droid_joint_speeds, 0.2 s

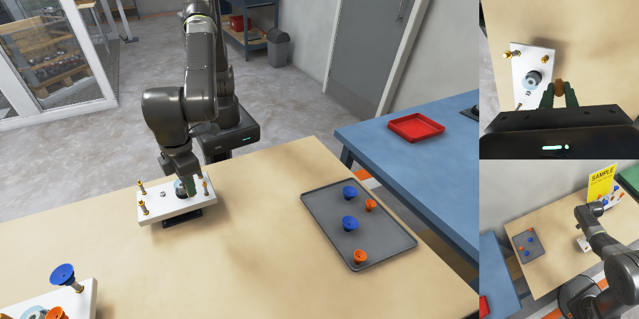R joints 21 35 81 0 64 58, 513 -244 1024, 1 1 -100, 98 18 1, 20. Torso joints 489. Base. Camera 960 -266 1479, -71 25 -66, 39 92 -6

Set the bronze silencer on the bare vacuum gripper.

[0.40, -0.16, 0.22, -0.03, -0.04, -1.08, 0.91, 0.000, 0.000, 0.000, 0.00]
